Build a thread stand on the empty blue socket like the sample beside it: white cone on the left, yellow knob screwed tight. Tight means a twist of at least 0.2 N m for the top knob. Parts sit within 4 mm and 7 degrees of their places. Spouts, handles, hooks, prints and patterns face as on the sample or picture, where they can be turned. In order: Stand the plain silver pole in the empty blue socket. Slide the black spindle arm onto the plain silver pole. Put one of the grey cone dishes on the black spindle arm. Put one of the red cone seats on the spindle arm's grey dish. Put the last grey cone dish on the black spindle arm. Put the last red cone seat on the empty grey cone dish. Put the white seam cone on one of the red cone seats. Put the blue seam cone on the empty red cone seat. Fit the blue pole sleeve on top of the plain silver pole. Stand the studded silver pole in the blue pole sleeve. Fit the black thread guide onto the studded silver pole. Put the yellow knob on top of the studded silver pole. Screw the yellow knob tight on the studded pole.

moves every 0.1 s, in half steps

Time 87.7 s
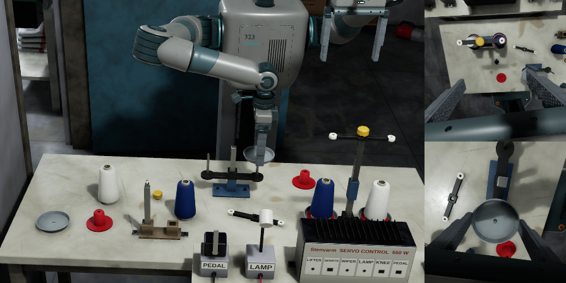C530 R545759675500600500503500600096e462671681 L594662640500600500400500493128e632630707

R501508501
hold
hold
hold
R499514501
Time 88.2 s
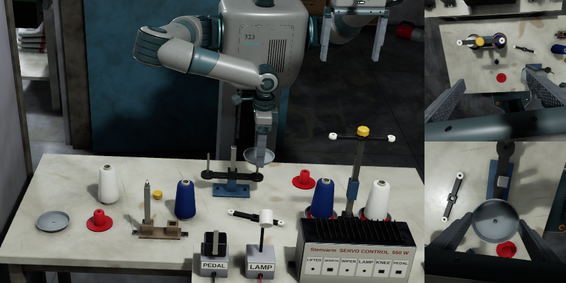C530 R545760675500600500503500600096e463671681 L594662640500600500400500493128e632630707

R499530501
R500550503
R500558503
R500558503e508534490
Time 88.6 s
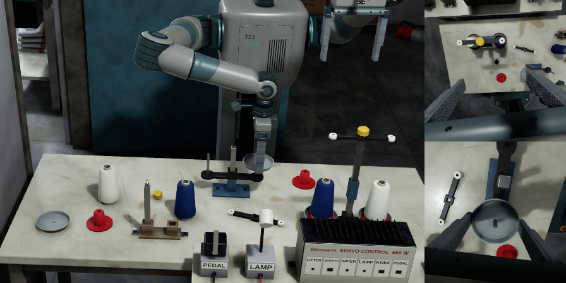C530 R545767675500600500503500600096e463676680 L594662640500600500400500493128e632630707

R499554501
R500542503
R500534503
hold
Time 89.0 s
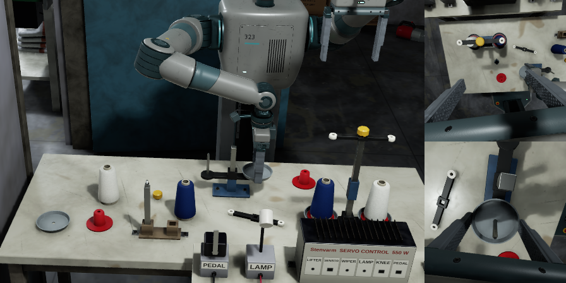C530 R544775675500600500503500600096e464680678 L594662640500600500400500493128e632630707

hold
R501500501
hold
hold
R501498501500500500522
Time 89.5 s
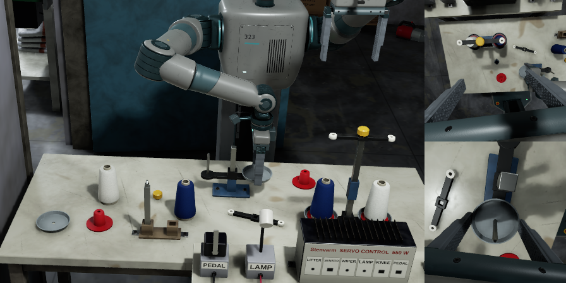C530 R544776675500600500503500600096e464681678 L594662640500600500400500493128e633630707

hold
hold
hold
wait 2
R500480503
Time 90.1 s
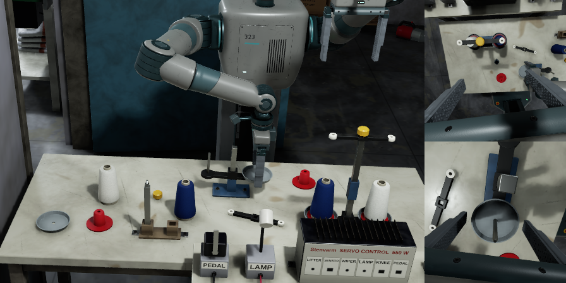C530 R545776675500600500503500600118e464681678 L594662640500600500400500493128e632630707

R503462503
R518448508
R537448517
R569460529
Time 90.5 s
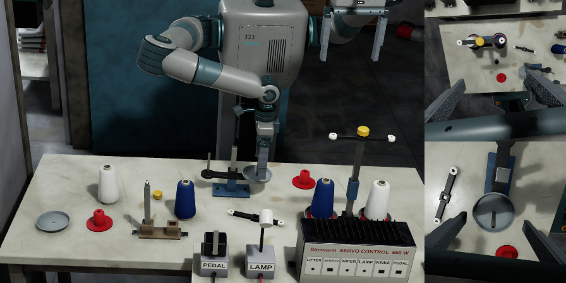C530 R547769676500600500503500600118e466677679 L594662640500600500400500493128e632630707

R596476537e596482484
R612490544
R621500547
R621510550
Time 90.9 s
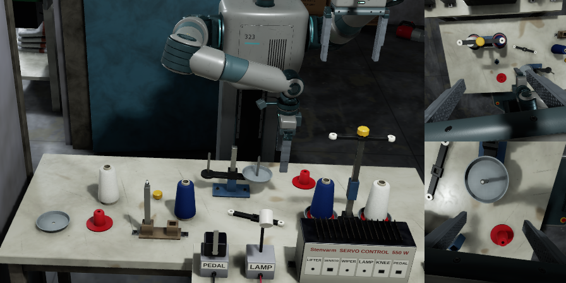C530 R567767683499600500503500600118e483675676 L594662640500600500400500493128e633630707

R618518550
R604528543
R585536534
R553540522e557528500
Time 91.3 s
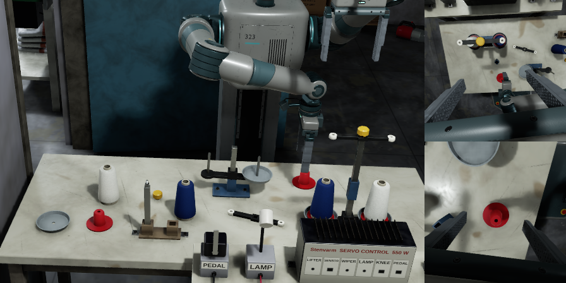C530 R584772690499600500503500600118e503678675 L594662640500600500400500493128e633630707

R528540513
R508528506
hold
hold
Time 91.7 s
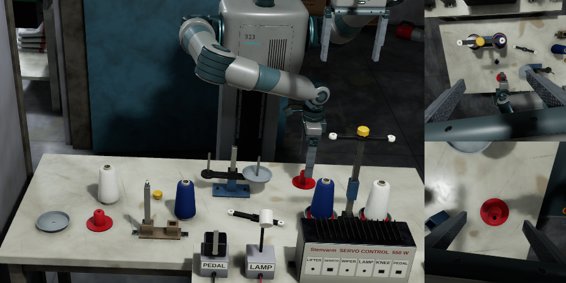C530 R586777691500600500503500600118e507681675 L594662640500600500400500493128e633630707

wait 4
R497498500
hold
hold
hold
R499514501500500500460
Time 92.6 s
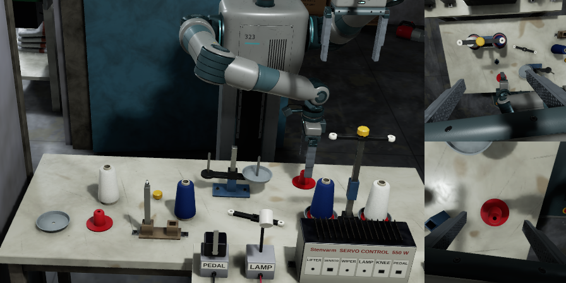C530 R586777690500600500503500600118e507682675 L594662640500600500400500493128e633630707

R499530501500500500460
R500552503500500500460
R501562501
R500560500
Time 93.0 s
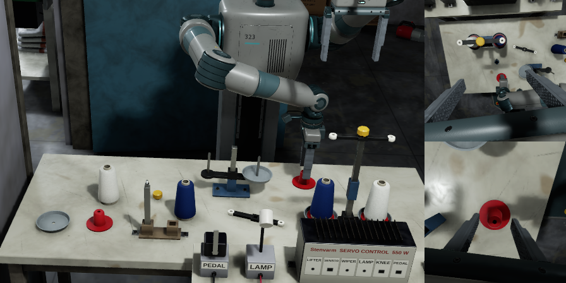C530 R586784690500600500503500600066e508686675 L594662640500600500400500493128e633630707

R500546500
R499526501
R500512503
hold
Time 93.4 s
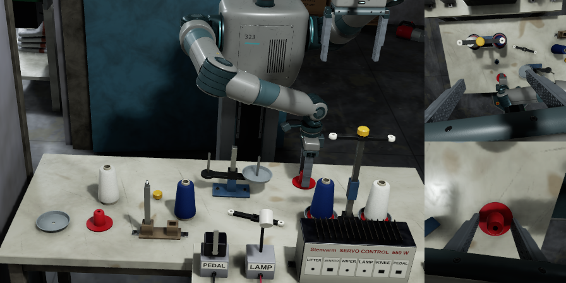C530 R586790690500600500503500600066e509691674 L594662640500600500400500493128e633630707

hold
hold
R499498501500500500462
hold
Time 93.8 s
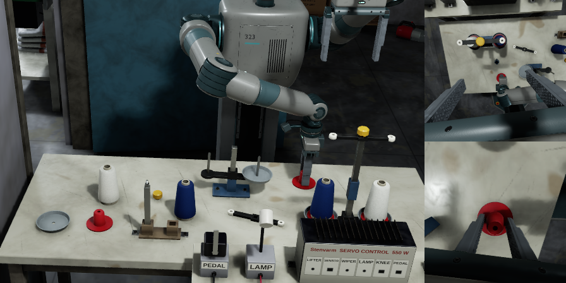C530 R586790690500600500503500600046e509691674 L594662640500600500400500493128e633630707

hold
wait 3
R497478500
R492456500
R475428493
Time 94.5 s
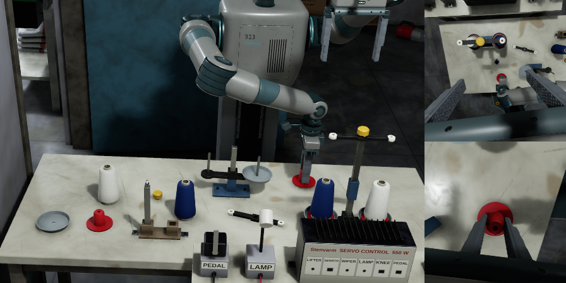C530 R586788690500600500503500600034e508689674 L594662640500600500400500493128e633630707

R455412486e448438502
R436400477
R422398473
R412402472
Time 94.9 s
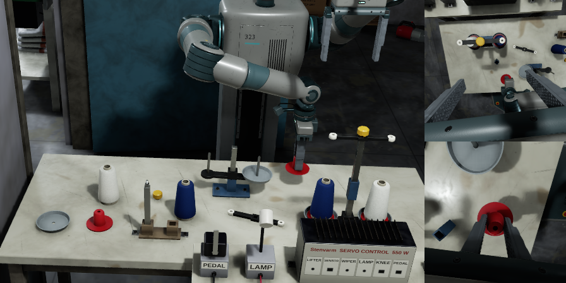C530 R577772687500600500503500600034e497678675 L594662640500600500400500493128e633630707

R411404470
R410406469
R410406469
R405414467
